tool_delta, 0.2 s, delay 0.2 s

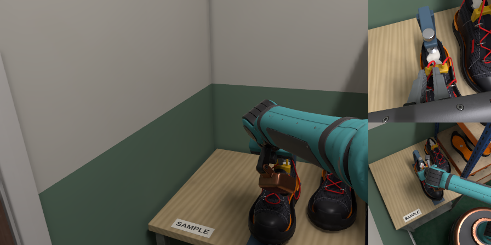R 237 456 830, 30 77 57, 89 -1 -46, 13. Camera 615, -2 36 93, 100 7 0

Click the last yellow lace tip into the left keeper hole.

R519501428
